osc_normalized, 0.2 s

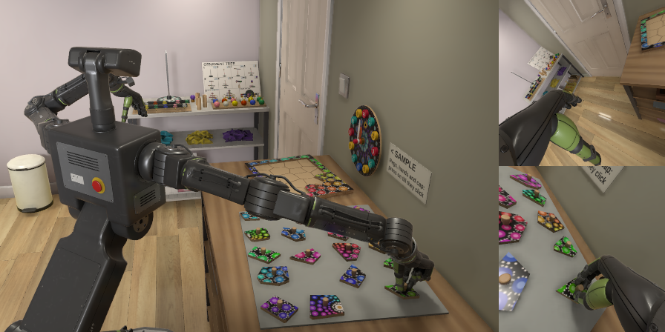R 170 -834 31, 0 0 -100, 94 -35 0, 8, tips 15 35 125, 24 59 126, 6 58 126, -10 40 66, -21 39 59. L 411 269 235, 0 0 -100, -100 0 0, 96, tips 15 12 123, 21 -106 124, 4 -106 125, -13 -107 122, -28 -104 102. Base. Camera -800 -935 748, 80 45 -40, 49 -87 0

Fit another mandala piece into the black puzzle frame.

[0.001, 0.000, 0.014, 0.000, 0.000, 0.000, 1.00, 0.001, 0.014, -0.006, -0.007, -0.003, -0.007, 0.000, -0.010, -0.006, 0.000, -0.004, -0.016, -0.001, 0.000, -0.012, 0.000, 0.000, 0.000, 0.000, 0.000, 0.000, -1.00, 0.000, 0.000, 0.000, 0.000, 0.000, 0.000, 0.000, 0.000, 0.000, 0.000, 0.000, 0.000, 0.000, 0.000, 0.000, 0.000, 0.000, 0.000]
